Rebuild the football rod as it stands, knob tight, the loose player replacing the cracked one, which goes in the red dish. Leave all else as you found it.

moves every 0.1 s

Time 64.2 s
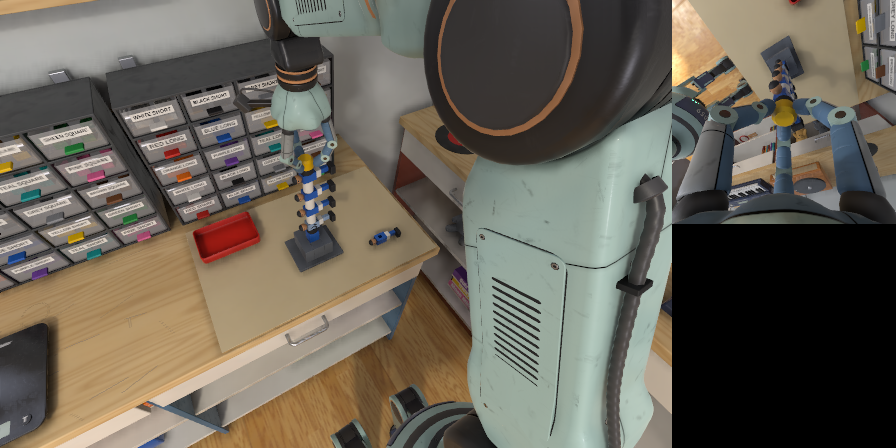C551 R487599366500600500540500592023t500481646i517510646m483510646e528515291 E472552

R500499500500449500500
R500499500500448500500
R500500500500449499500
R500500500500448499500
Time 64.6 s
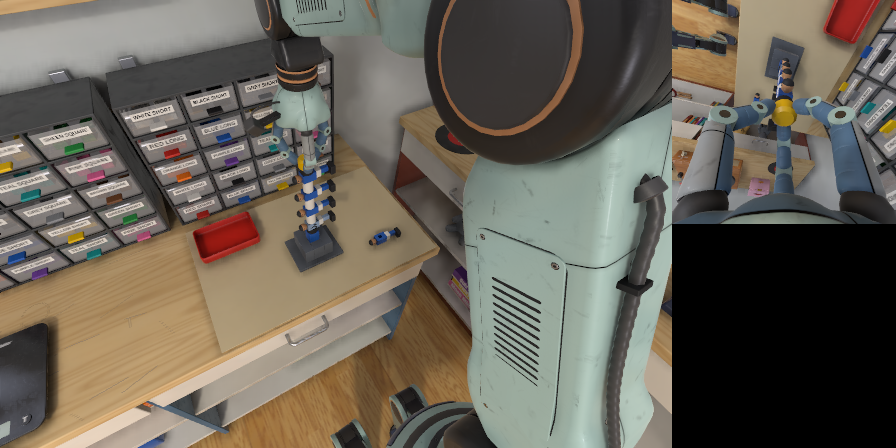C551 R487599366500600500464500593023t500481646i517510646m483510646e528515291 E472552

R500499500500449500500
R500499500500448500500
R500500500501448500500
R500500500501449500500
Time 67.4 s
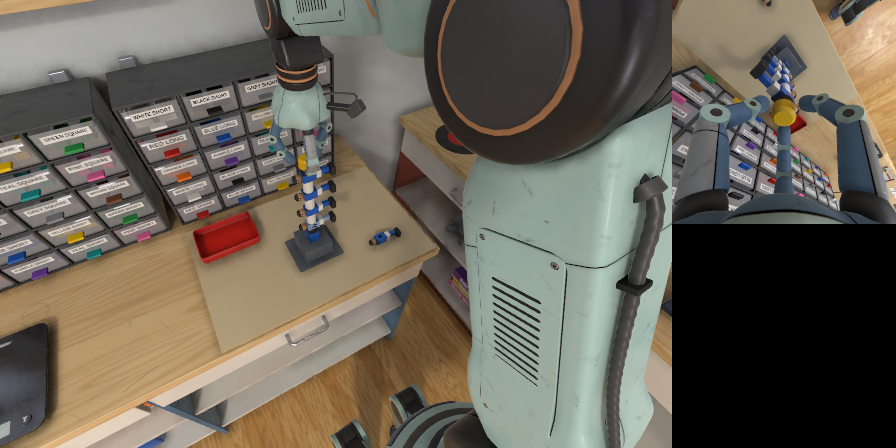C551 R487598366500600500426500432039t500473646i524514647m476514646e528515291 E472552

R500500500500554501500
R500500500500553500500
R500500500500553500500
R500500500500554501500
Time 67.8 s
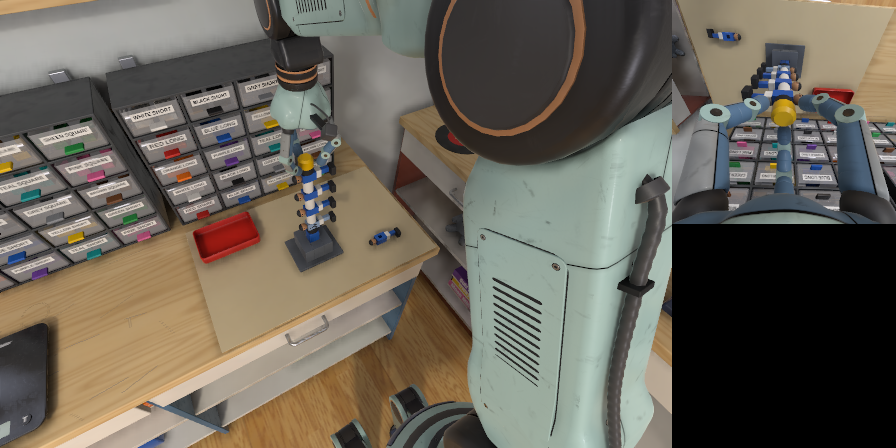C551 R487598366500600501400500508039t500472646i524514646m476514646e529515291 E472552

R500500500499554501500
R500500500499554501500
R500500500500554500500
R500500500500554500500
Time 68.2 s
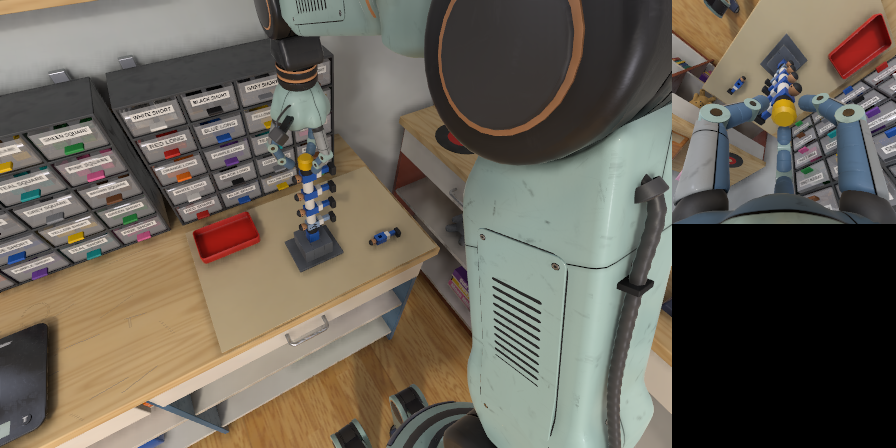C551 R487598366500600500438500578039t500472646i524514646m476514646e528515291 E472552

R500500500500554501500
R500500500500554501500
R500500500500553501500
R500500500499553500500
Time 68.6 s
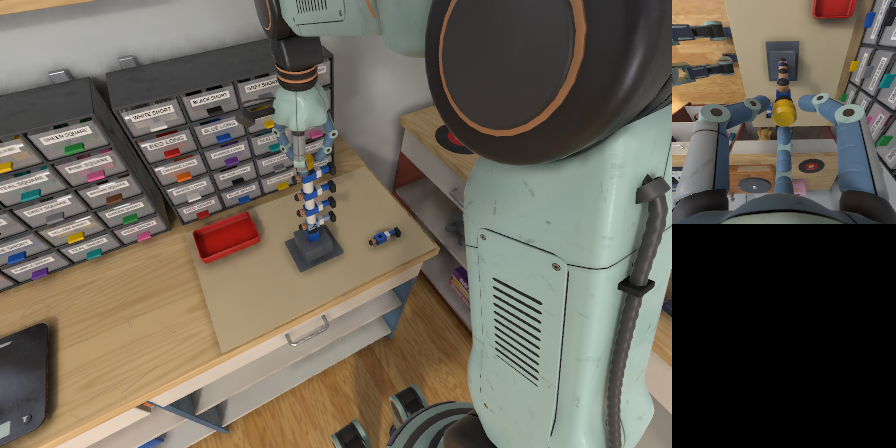C551 R487598366500600500515500599039t500472646i524514646m476514646e528515291 E472552

R501500500499554500500
R500500500500554501500
R500500500500553501500
R500500500500554500500
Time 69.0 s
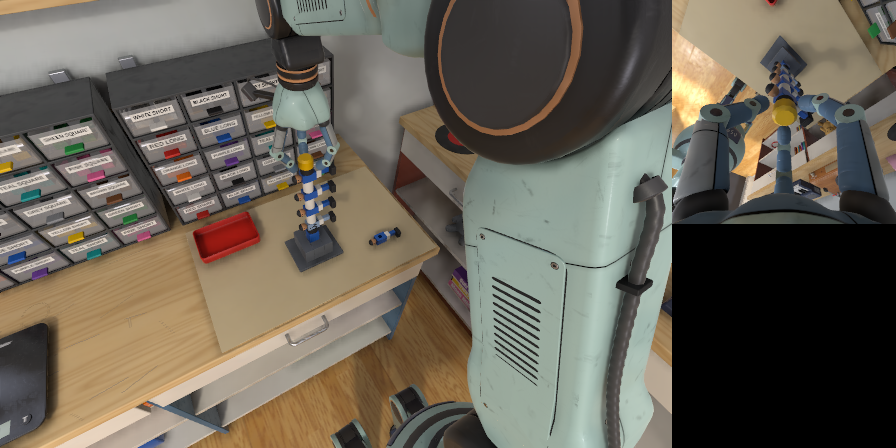C551 R487598366500600500582500557039t500472646i524514646m476514646e528515291 E472552

R500500500500554500500
R500500500500554500500
R500500500500553501500
R500500500500553501500
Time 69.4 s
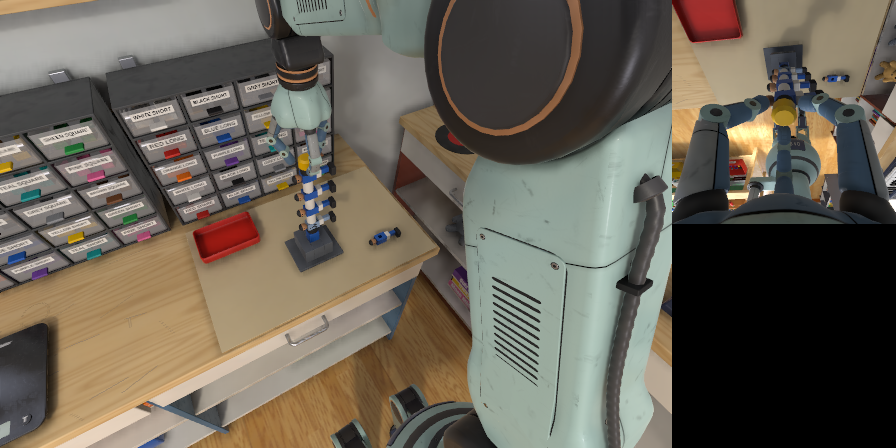C551 R487598366500600500598500478039t500472646i524514646m476514646e528515291 E472552

R500500500500552500500
R500500500500544500500
R500500500500534500500
R500500500500520500500
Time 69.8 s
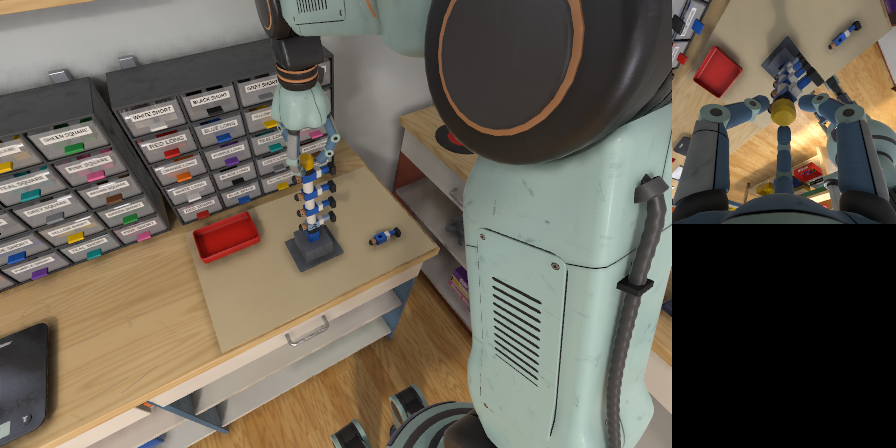C551 R487598366500600500568500427039t500472646i524514646m476514646e528515291 E472552

hold
hold
hold
Rt500505500i496498500m504498500
R500500500500499500500
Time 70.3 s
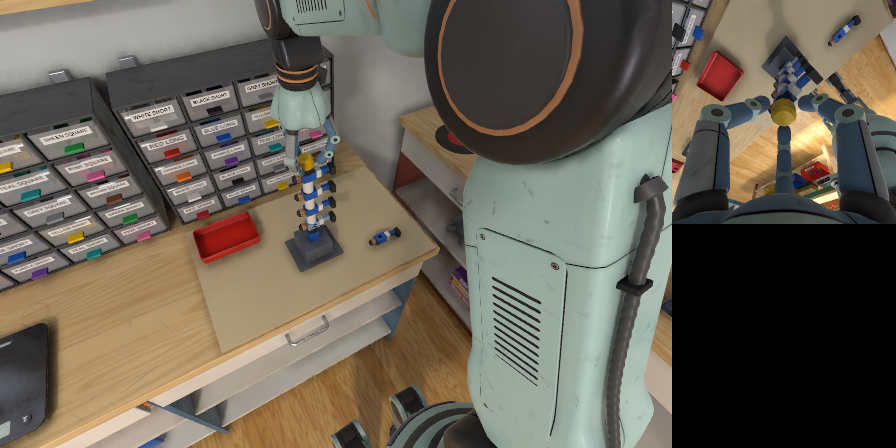C551 R487598366500600500566500425036t500475646i523513647m477513646e528515291 E472552

R500500500500498500500i496498500m504498500
R500500500500495500500t500505500i496498500m504497500
R500500500500485500500t500505500i496498500m504497500
R500500500500472500500t500505500i496498500m504497500
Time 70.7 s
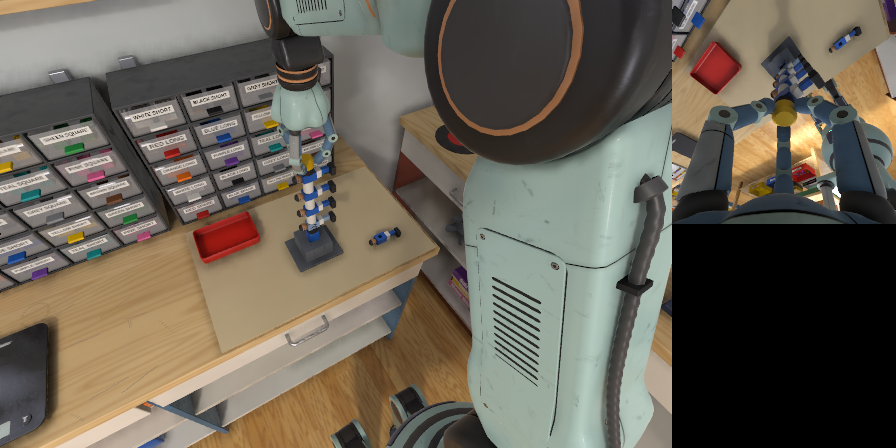C551 R487598366500600500578500438027t500479647i519511647m481511647e528515291 E472552

R500500500500460500500t500502499i497498499m503499499
R500500500500451499500t500507496i491494495m510495495
R500500500500447499500t500512494i486490492m516492492
R500500500500446500500t500513494i485490491m517492491
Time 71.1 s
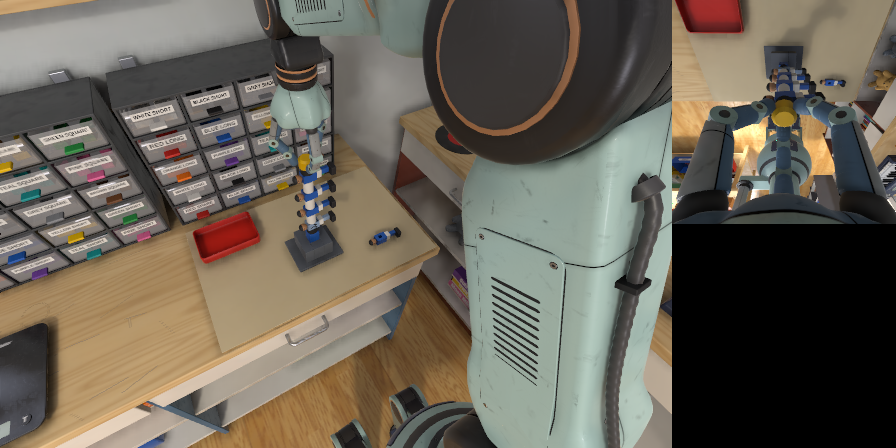C551 R487598366500600500600500508025t500480646i518510646m482510646e528515291 E472552

R500499500500447500500
R500499500500447500500
R500499500500446500500
R500499500501446500500
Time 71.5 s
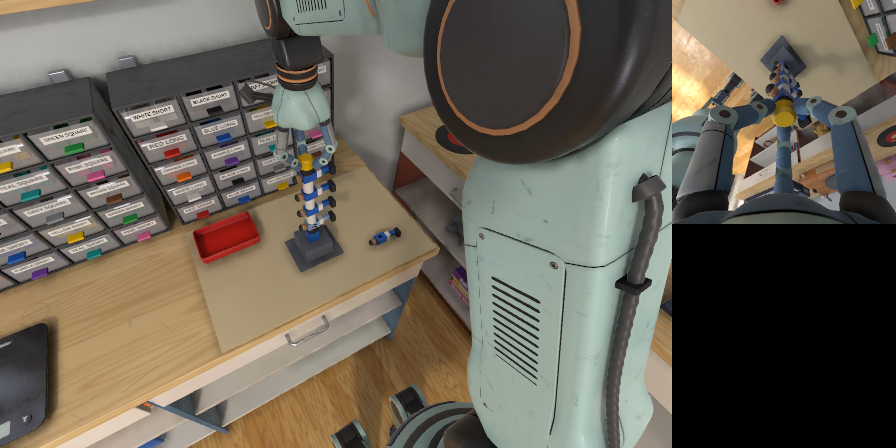C551 R487598366500600500563500578024t500480646i518510646m482510646e528515291 E472552

R500499500501447500500
R500499500500446499500
R501499500500446499500
R500499500500446499500
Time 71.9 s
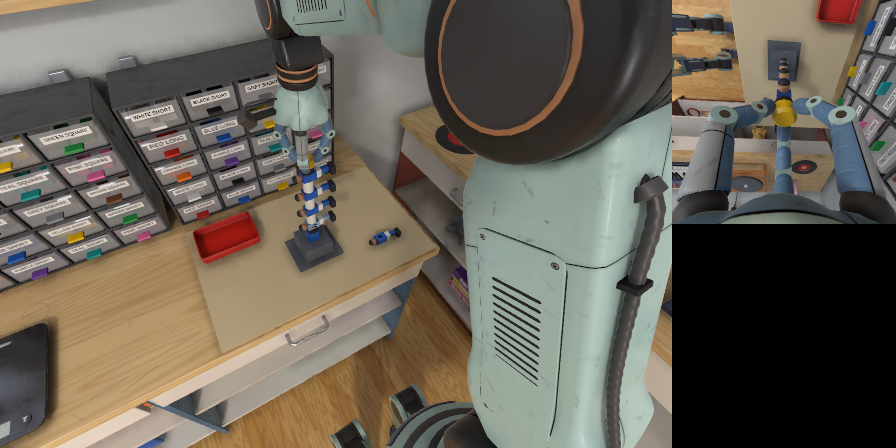C551 R487598366500600500486500599024t500480646i518510646m482510646e529515291 E472552

R500499500500446500500
R500499500500447500500
R500499500501446500500
R500499500501446499500
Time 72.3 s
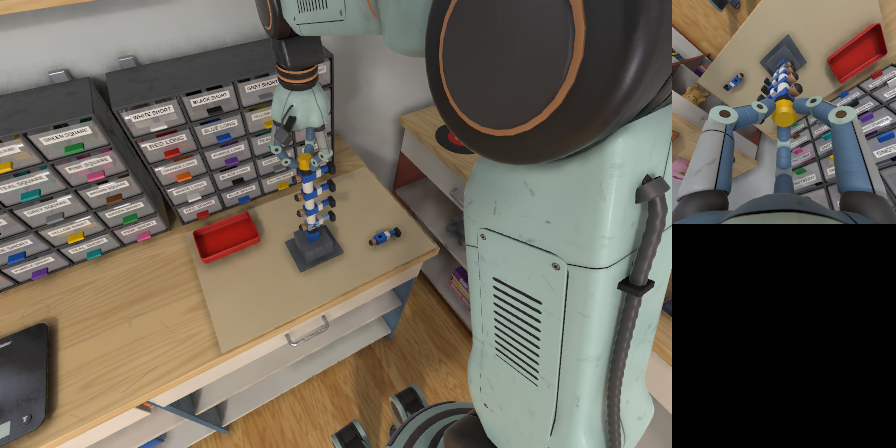C551 R487598366500600500418500558024t500480646i518510646m482510646e529515291 E472552

R500499499500446499500
R500499500500447499500
R500499500500447500500
R500499500500445500500
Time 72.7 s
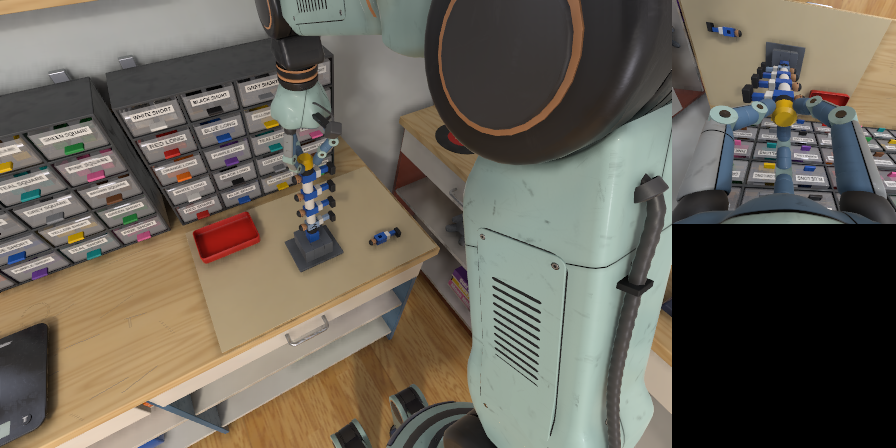C551 R487598366500600500402500480024t500480646i518510646m482510646e528515291 E472552

R500499500500446500500
R500499500501446499500
R500499500501447499500
R500499499500446500500
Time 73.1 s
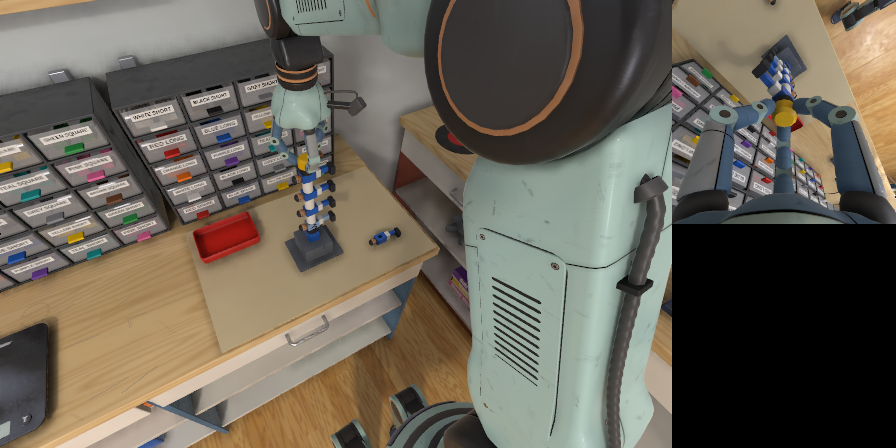C551 R487598366500600500448500415024t500480646i518510646m482510646e528515291 E472552

R500499500500446500500
R500499500500448500500
R500499500500456500500
R500499500501465500500
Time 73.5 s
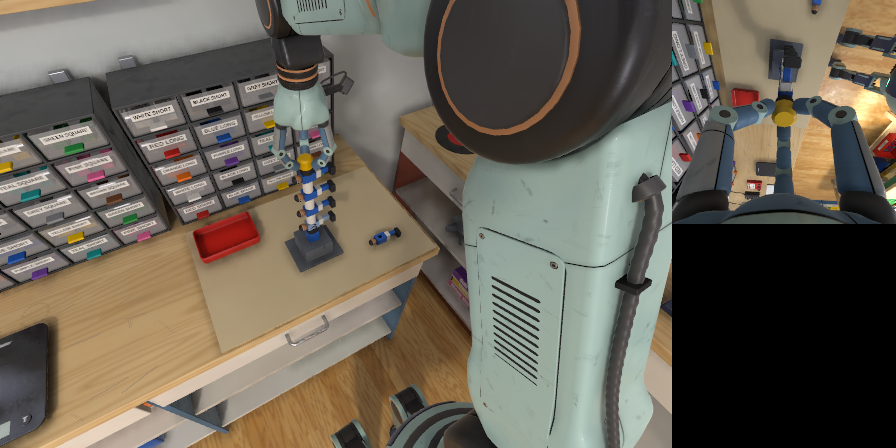C551 R487598366500600500517500401024t500480646i518510646m482510646e528515291 E472552

R500499500501480500500
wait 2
R500499499500500500500
hold
Rt500506497i492496496m508496496
Rt500501500i499500500m501500500
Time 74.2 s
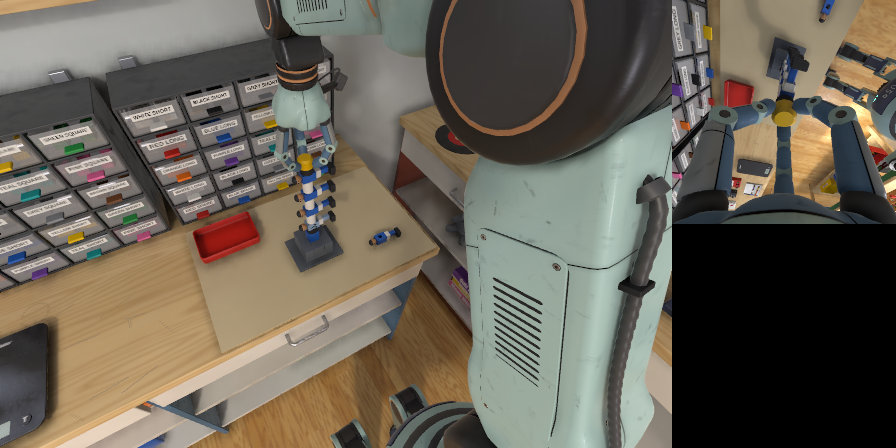C551 R487598366500600500528500404025t500480646i518510646m482510646e529515291 E472552

R500499500500508500500t500498500i502501500m498501500
R500499500500521500500t500496500i503502500m497502500
R500500500500534500500t500494500i505503500m495502500
R500500500499546500500t500494500m496502500
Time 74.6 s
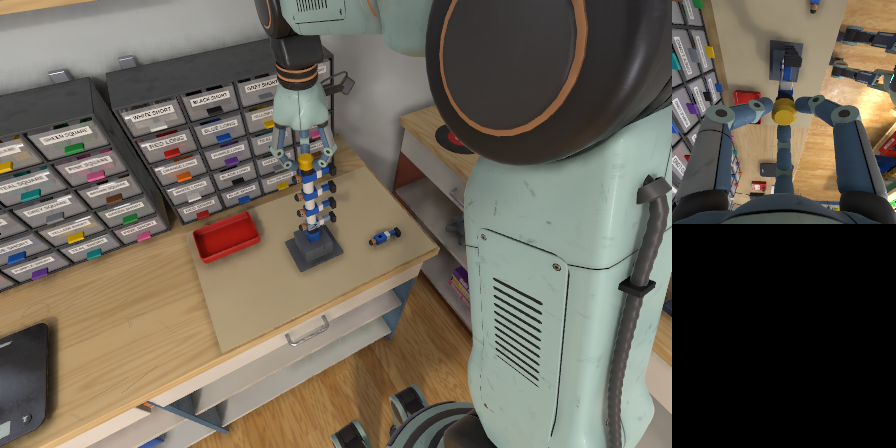C551 R487598366500600500498500400032t500476646i521512646m479512646e529515291 E472552

R500500500499552501500
R500500500500554501500t500499500i501501500
R501500500500554500500
R500500500500554500500
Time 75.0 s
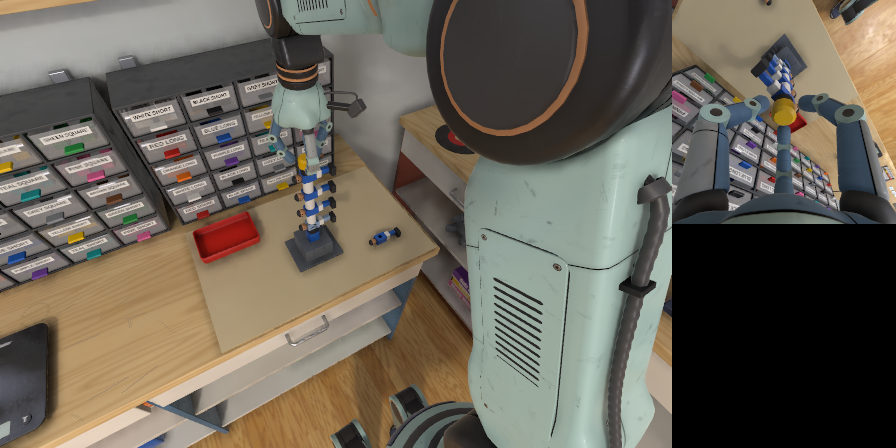C551 R487598366500600500426500432039t500473646i524514646m476513647e529515291 E472552

R500501500500553500500
R500500500500554501500
R500500500500554501500
R500500500499554501500
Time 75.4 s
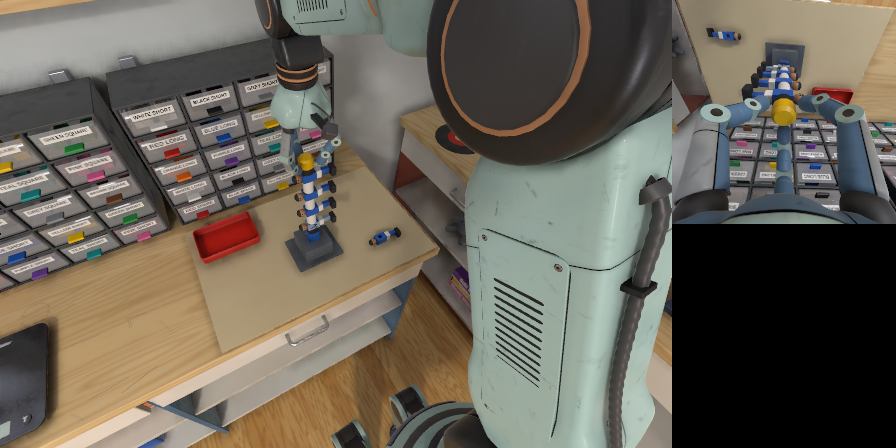C551 R487598366500600501400500507038t500473646i524514646m476513647e529515291 E472552

R500500500499554501500
R500500500500554500500
R500500500500554500500
R500500500500554501500
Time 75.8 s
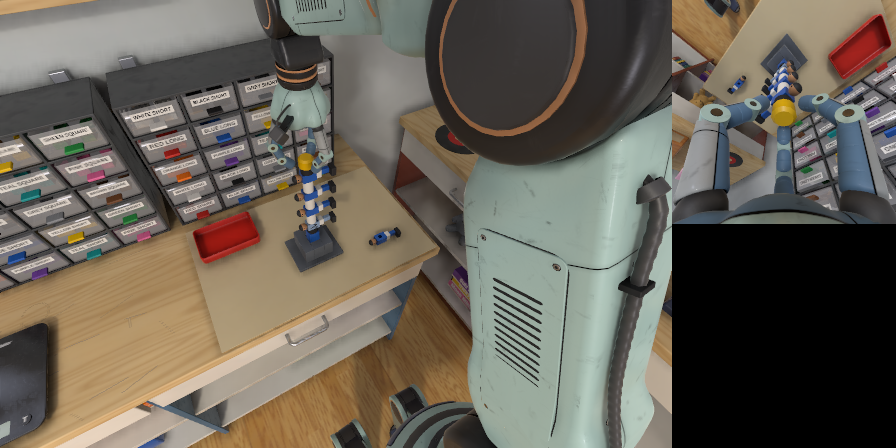C551 R487598366500600500437500578038t500473646i524514646m476513647e528515291 E472552

R500500500500554501500
R500500500499554501500
R500500500499554501500
R500500500500554500500
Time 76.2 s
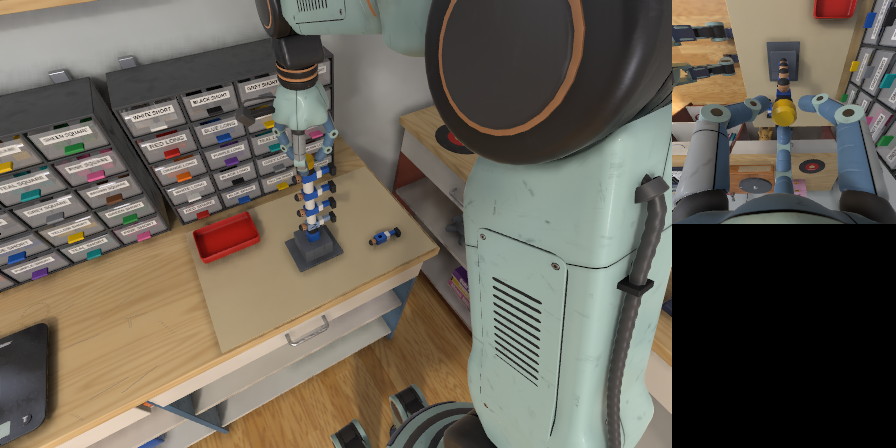C551 R487598366500600500515500599038t500473646i524514646m476513647e529515291 E472552

R500500500500554500500
R500500500500554501500
R500500500500553501500
R500500500500553500500
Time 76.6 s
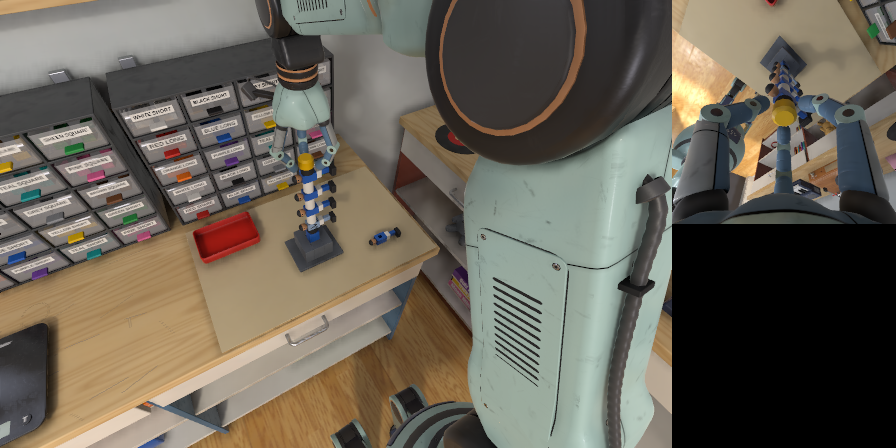C551 R487598366500600500582500557038t500473646i524514646m476513647e529515291 E472552

R500500500500554500500
R500500500500554501500
R500500500500554501500
R500500500500553500500
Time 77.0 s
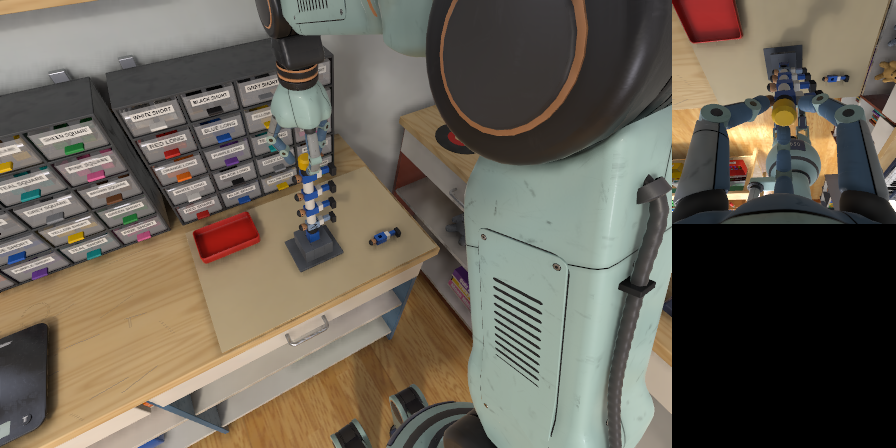C551 R487598366500600500598500478038t500473646i524514646m476513647e529515291 E472552

R500500500499549500500
R500500500500541500500
R500500500500527500500
R500500500500512500500
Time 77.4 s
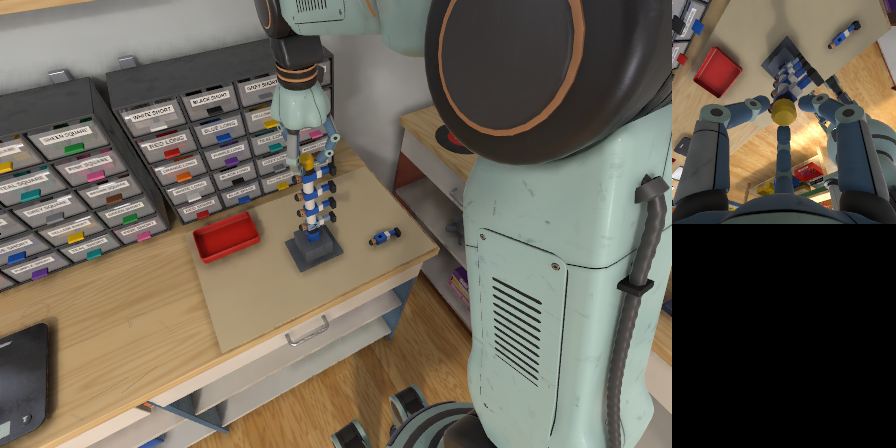C551 R487598366500600500568500427038t500473646i524514646m476513647e528515291 E472552

hold
hold
Rt500505500i496498500m504498500
R500500500500499500500
